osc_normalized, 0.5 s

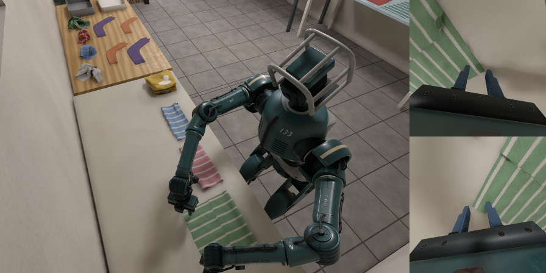R 544 55 893, -4 4 -100, -68 73 6, 36. L 539 299 895, -5 -4 -100, 73 68 -6, 36. Base. Camera 663 458 1879, -29 -57 -77, -90 44 1

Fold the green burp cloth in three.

[-0.001, 0.007, -0.056, 0.000, 0.000, 0.000, 0.35, 0.016, 0.001, -0.055, 0.000, 0.000, 0.000, 0.34, 0.000, 0.000, 0.000]
